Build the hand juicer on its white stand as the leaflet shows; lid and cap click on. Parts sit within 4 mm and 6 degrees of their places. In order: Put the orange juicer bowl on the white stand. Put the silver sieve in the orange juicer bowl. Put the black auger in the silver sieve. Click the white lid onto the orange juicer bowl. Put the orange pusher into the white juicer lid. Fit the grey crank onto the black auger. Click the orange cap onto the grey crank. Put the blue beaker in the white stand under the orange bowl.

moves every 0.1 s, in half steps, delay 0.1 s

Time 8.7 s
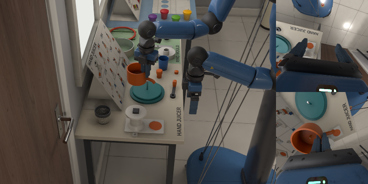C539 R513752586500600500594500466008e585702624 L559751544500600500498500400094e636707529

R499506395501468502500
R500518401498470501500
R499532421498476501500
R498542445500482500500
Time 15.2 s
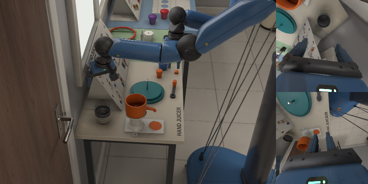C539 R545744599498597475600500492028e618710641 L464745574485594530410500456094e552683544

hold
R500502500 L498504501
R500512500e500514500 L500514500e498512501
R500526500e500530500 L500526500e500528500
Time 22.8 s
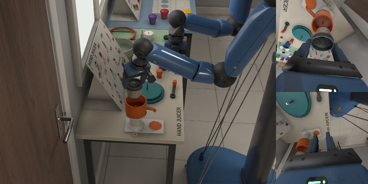C539 R545748599498597474600500492028e617714641 L501744566485594531410500456073e586709537

L506552498
L502550499
L500530500
hold
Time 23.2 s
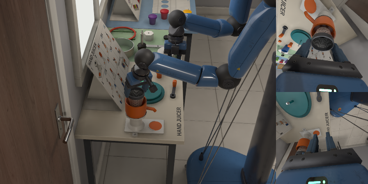C539 R545748599498597475600500492028e617714641 L502754566485594531410500456073e589710537

hold
hold
hold
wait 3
L503500501
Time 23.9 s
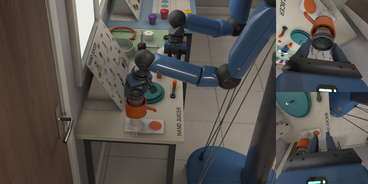C539 R545748599498597475600500492028e617714641 L502754566485594531410500456073e589710537

L503504501
L500508500
L500510500
L500510500
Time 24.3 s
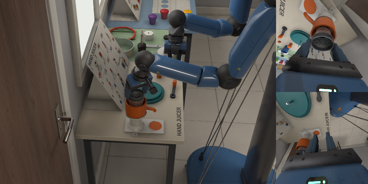C539 R545748599498597475600500492028e617714641 L502756566485594531410500456073e589710537

L500510500
L500510500
L500510500
L502510499
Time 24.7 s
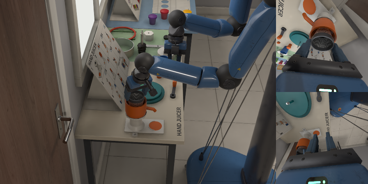C539 R545748599498597475600500492028e617714641 L502758566485594531410500456073e589710537

L500510500
L500510500
L500508500
L502506499
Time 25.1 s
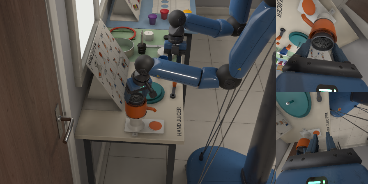C539 R545748599498597475600500492028e617714641 L502760566485594531410500456073e590710537

hold
hold
L500500500500500500519
hold
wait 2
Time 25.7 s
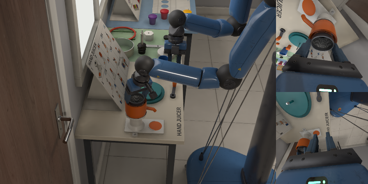C539 R545748599498597475600500492028e617714641 L502761566485594531410500456076e590710537

hold
hold
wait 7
R494498522498506501500 L500478500
R487498548498512501500 L500458496
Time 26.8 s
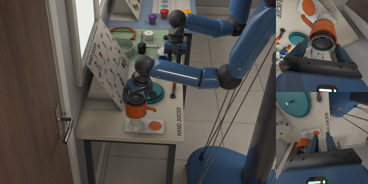C539 R545748599498597474600500491028e618714641 L502760566486594531410500456092e590710537

R479498571500518500500 L500456483
R474496586500524500500 L500462468
R472496597498530501500 L501472444
R470496602498534501506 L501486420
